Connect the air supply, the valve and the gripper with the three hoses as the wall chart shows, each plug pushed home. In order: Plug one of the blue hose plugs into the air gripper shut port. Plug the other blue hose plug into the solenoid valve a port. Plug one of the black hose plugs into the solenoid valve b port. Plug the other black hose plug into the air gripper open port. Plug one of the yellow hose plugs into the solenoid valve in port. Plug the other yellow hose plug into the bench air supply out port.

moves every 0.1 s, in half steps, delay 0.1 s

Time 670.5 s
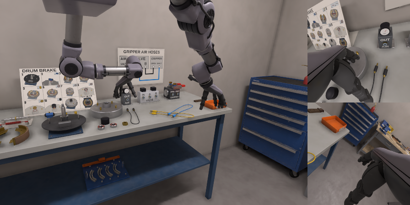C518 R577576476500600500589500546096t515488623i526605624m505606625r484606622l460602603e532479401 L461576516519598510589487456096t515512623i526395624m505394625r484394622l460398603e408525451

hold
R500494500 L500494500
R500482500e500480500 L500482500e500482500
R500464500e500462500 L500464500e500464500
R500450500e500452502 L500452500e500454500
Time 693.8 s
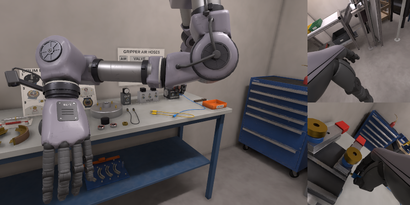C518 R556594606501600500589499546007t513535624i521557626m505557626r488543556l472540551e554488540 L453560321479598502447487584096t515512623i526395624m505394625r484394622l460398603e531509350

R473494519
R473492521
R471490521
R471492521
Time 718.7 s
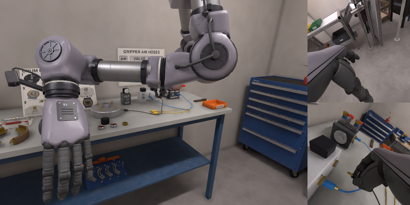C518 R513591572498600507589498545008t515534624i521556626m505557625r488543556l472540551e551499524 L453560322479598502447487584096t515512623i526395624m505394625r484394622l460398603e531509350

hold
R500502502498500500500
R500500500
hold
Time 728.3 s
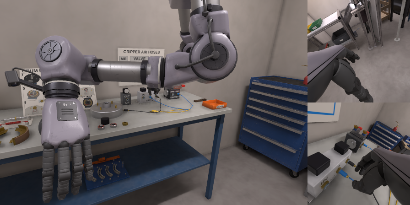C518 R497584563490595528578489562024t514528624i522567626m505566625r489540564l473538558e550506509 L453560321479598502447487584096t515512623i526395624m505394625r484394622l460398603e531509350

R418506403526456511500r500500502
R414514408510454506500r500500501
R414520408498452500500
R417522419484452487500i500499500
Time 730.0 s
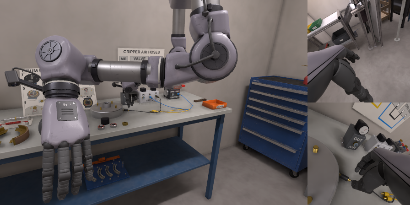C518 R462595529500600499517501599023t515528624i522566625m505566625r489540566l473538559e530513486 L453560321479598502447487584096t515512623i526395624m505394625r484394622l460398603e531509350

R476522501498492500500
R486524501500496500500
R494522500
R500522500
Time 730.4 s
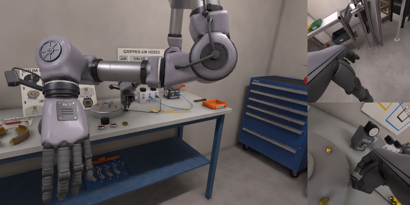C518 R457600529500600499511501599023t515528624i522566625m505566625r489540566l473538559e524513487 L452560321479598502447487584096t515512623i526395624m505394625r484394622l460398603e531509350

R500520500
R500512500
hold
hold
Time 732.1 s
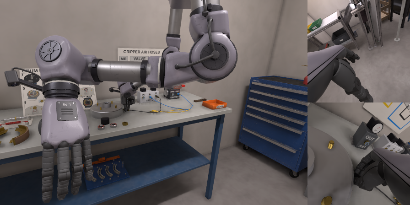C518 R457603529499600499511501599008t515536624i522560625m505559625r489540563l473538557e523513487 L452560321479598502447487584096t515512623i526395624m505394625r484394622l460398603e531509350

R542424510m500489495r500500497l500500498
R557416516504504504500l500501498
R571416525508510508500r500501497l500501498
R587424534516516513500
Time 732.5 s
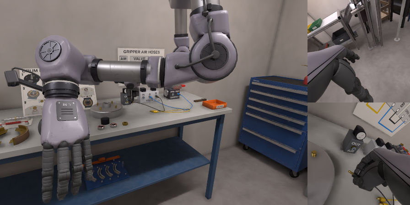C518 R466588531498600500512501599008t515536624i522560625m505559625r489540559l473538554e538512488 L452560321479598502447487584096t515512623i526395624m505394625r484394622l460398603e531509350

R594436540523520517500r500501498l500501498
R602452544529524517500
R604466550533528515500
R604478556532530511500r500501499l500501499
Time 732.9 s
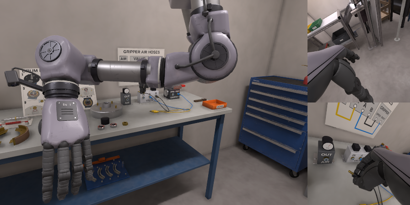C518 R485574540488598516527488596008t515536624i522560625m505559625r488541557l472539552e560505491 L453560321479598502447487584096t515512623i526395624m505394625r484394622l460398603e531509350

R604488560528530505500
R600498562522530499500
R599504566514532497500
R599512570506534496500
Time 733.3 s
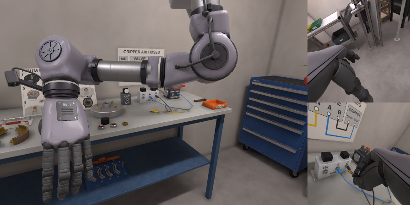C518 R507570553489592538547471583008t515536624i522560625m505559625r488542556l472540551e571498498 L453560321479598502447487584096t515512623i526395624m505394625r484394622l460398603e531509350

R595520572500532496500
R591528574494532498500
R589534578486534499500
R581540579476534503500
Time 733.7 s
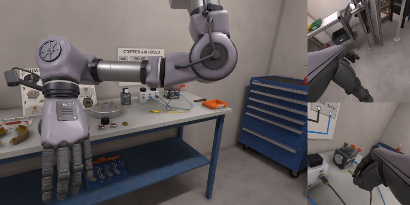C518 R528575568500592540565469569008t515536624i522560625m505559625r488542556l472540551e575492513 L452560321479598502447487584096t515512623i526395624m505394625r484394622l460398603e531509350

R577548583464534507500
R565554583458532508500
R541554572460528508500t502522491i499487495r500501500
R522550555468522509500
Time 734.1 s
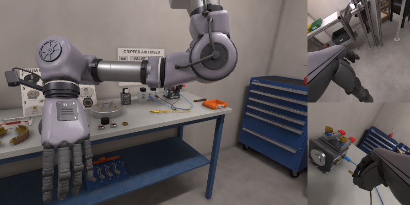C518 R545585585503598517582487556008t515536624i522560625m505559625r488542556l472540551e571483532 L453560322479598502447487584096t515512623i526395624m505394625r484394622l460398603e531509350

R510538540480516507500
R505524522490510502500
R500512508496504500500
hold
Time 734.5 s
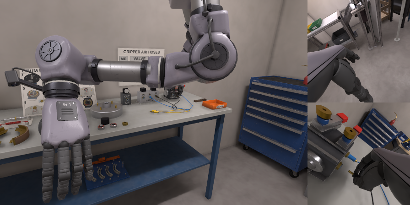C518 R548594594499600500589501546008t515536624i522559625m505559625r488543556l472540551e560487537 L452560321479598502447487584096t515512623i526395624m505394625r484394622l460398603e531509350

hold
hold
R494500508
R489498518
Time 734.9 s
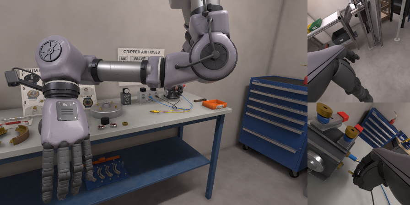C518 R548594594499600500589501546008t515536624i522559625m505559625r488543556l472540551e560487537 L453560321479598502447487584096t515512623i526395624m505394625r484394622l460398603e531509350

R487498519
R491498516498500498500
R494500512
R494500512
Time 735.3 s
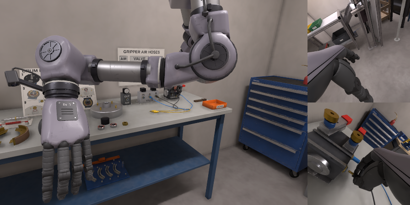C518 R546594597500600499589500546008t515536624i522559625m505559625r488543556l472540551e556488538 L453560321479598502447487584096t515512623i526395624m505394625r484394622l460398603e531509350

R494500508
R494500506
R494498508
R494498508
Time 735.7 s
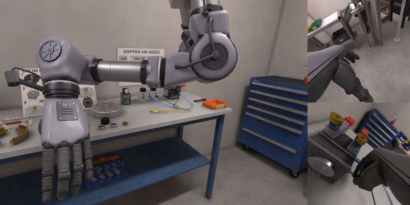C518 R545594599500600499589500546008t515536624i522559625m505559625r488543556l472540551e555489538 L453560321479598502447487584096t515512623i526395624m505394625r484394622l460398603e531509350

R492498510
R492500510
R492498510
R492498508t505522492m500488494
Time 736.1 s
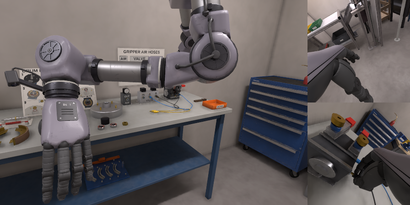C518 R545594600501600499589500546008t514536624i522559625m505559625r488543556l472540551e553489538 L453560321479598502447487584096t515512623i526395624m505394625r484394622l460398603e531509350

R492498508502498502500
hold
hold
hold
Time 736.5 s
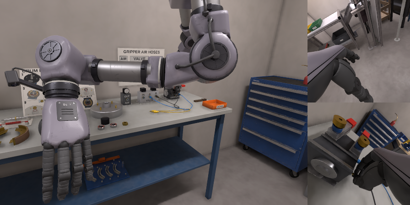C518 R544594600500600499589500546008t515536624i522560625m505559625r488543556l472540551e553489538 L453560321479598502447487584096t515512623i526395624m505394625r484394622l460398603e531509350

Rt504527488i499484494m500486493
Rt507541476i498477489m500479487
R490498508t508545471i498474487m500476485
R488498510t509545471i498473487m500475485
R483498513
R481496515i498473486
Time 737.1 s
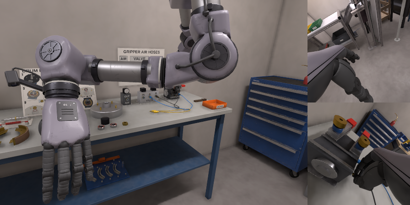C518 R544594601500600499589500546007t514538624i522559625m505559625r488543556l472540551e553489539 L453560321479598502447487584096t515512623i526395624m505394625r484394622l460398603e531509350

R479496515
R477496517
R477496517
R475494517t509546469i498474487m500476485
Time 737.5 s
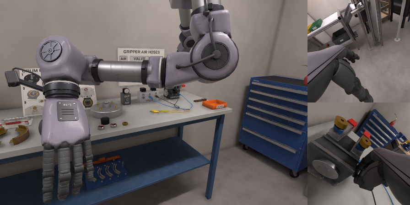C518 R544594601501600498589500545006t513538623i522559625m505559625r488543556l472540551e551490539 L453560321479598502447487584096t515512623i526395624m505394625r484394622l460398603e531509350

R475494517
R475496517
hold
hold
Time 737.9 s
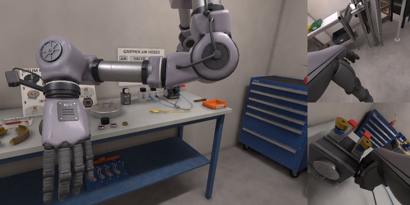C518 R543594602501600498589499545006t511539623i522560625m505560625r488543556l472540551e551490539 L453560321479598502447487584096t515512623i526395624m505394625r484394622l460398603e531509350

hold
Rt511543471m500474485
R480498509
R486500505
R494500500
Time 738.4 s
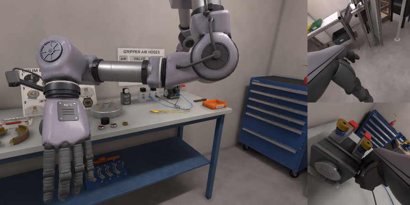C518 R543594602501600499589499545005t511540622i522560625m505561625r488543556l472540551e550490539 L453560321479598502447487584096t515512623i526395624m505394625r484394622l460398603e531509350

R500502496
R504504492
Rt511536476i498477489m500477487
Rt511532480i499482492m500480489
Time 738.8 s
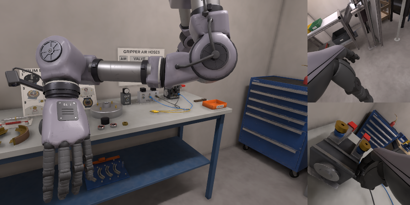C518 R543593602500600500589500546000t510545621i521555624m505558625r488543556l472540551e553488539 L453560322479598502447487584096t515512623i526395624m505394625r484394622l460398603e531509350

Rt510528484i499485493m500483490r500499501l500500501
Rt509524488i499487495m500485492
Rt508521490i499489495m500487493r500499501
R500506494t507513494i500494497m500491495r500499503l500499502
R500502498t505497500i500503500m500500498r500498506l501498505
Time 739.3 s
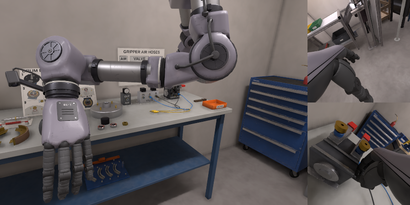C518 R544593602500600500589500546000t510545621i521555624m505557625r488542557l472540552e553488539 L453560322479598502447487584096t515512623i526395624m505394625r484394622l460398603e531509350

R500498498t504486503i501509502m500507501r500498508l501498506
R500496500t504484503i501510502m500508501l500499506
R500494500t502484504i501508502m500507502r500500504
R502492498t500494501i500503500
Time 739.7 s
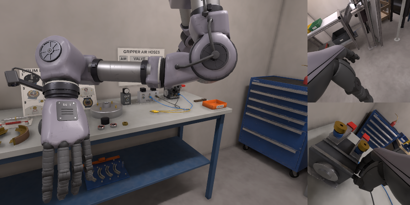C518 R544592602500600499589501546017t515532624i522563625m505563625r489540565l473538559e554487540 L453560321479598502447487584096t515512623i526395624m505394625r484394622l460398603e531509350

R504496492t499499500
R507502486500502498500i500499500
R507508484t500501500
R504512488502502500500
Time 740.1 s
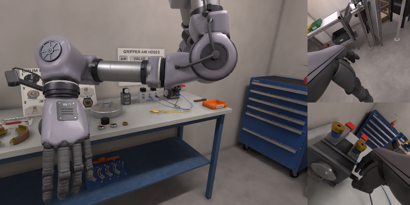C518 R545592600501600500589500546021t515529624i522565625m505565625r489540566l473538560e556487540 L453560321479598502447487584096t515512623i526395624m505394625r484394622l460398603e531509350

R502516494
R502516498
hold
R500502500
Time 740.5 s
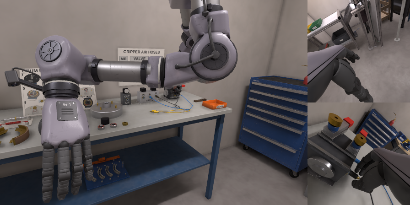C518 R545594599500600500589500545020t515529625i522564626m505565625r489540566l473538560e555489538 L453560321479598502447487584096t515512623i526395624m505394625r484394622l460398603e531509350

hold
hold
R496482488t500499500i500502500m500501500
R491464468504496498500
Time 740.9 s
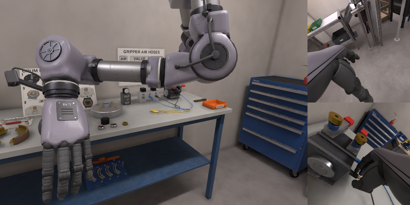C518 R545594599500600500589500545020t515529625i522564626m505565625r489540566l473538560e555489538 L452560321479598502447487584096t515512623i526395624m505394625r484394622l460398603e531509350

R482458441514484495500
R467466417524472493500t500499500
R456478402534464491500
R450486400542458490500
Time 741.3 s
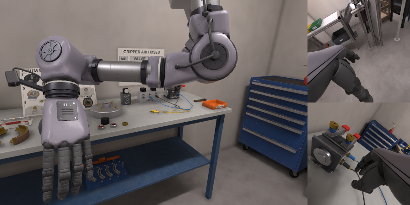C518 R540586586504599513582489557023t515528625i522566626m505566625r489540566l473538560e566484535 L453560321479598502447487584096t515512623i526395624m505394625r484394622l460398603e531509350

R440494392540452490500
R436502389532450489500
R434508389520446489500
R434512389508444488500
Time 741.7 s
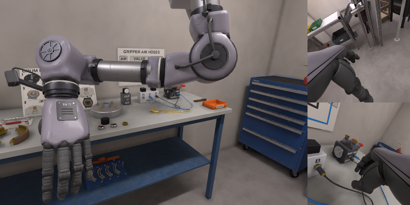C518 R528585565502592539557466575023t515528625i522566626m505566625r489540566l473538560e570496509 L453560321479598502447487584096t515512623i526395624m505394625r484394622l460398603e531509350

R436516395496442490500
R436520399486442489500
R443522414472446489500
R453522434462452488500
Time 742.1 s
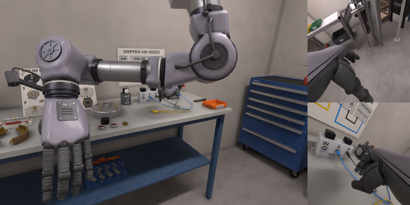C518 R514588543495594534519468593023t515528625i522566626m505566625r489540566l473538560e571499491 L453560321479598502447487584096t515512623i526395624m505394625r484394622l460398603e531509350

R462522452460456488500
R469524463463462486500
R479522475470470489500
R487516485480478493500
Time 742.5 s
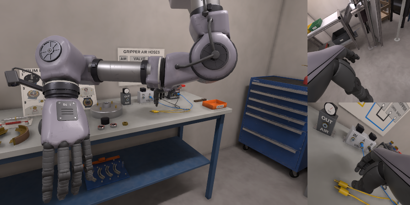C518 R506594532498600506488494599023t515528625i522566626m505566625r489540566l473538560e573498489 L453560321479598502447487584096t515512623i526395624m505394625r484394622l460398603e531509350

R494508494490488496500
hold
hold
hold
R484508497500502500500
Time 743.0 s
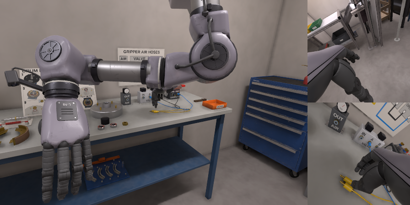C518 R505595531501600499481501598023t515528625i522566626m505566625r489540566l473538560e573498491 L452560321479598502447487584096t515512623i526395624m505394625r484394622l460398603e531509350

R464514495
R452518494498504502500
R458522496
R472524497500502500500
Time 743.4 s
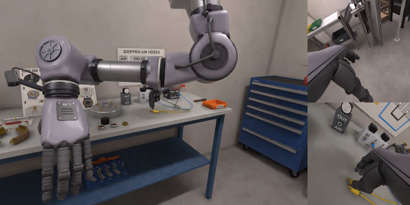C518 R499598530500600499482501598023t515528625i522566626m505566625r489540566l473538560e567502490 L452560321479598502447487584096t515512623i526395624m505394625r484394622l460398603e531509350

R486524497
R504520498
R514512499
R518506495
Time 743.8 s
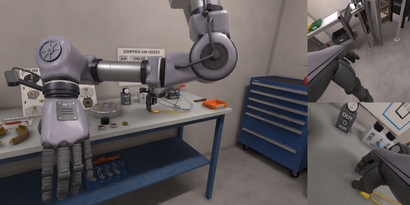C518 R495603529500600499483501599023t515528625i522566626m505566625r489540566l473538560e562505489 L452560321479598502447487584096t515512623i526395624m505394625r484394622l460398603e531509350

R518502493
R520500493
R522500497
R522502503
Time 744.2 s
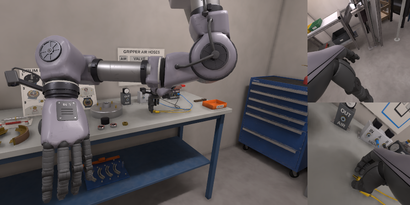C518 R500603528500600499483501599023t515528625i522566626m505566625r489540566l473538560e565503489 L452560321479598502447487584096t515512623i526395624m505394625r484394622l460398603e531509350

R518502507
R512502504
hold
hold
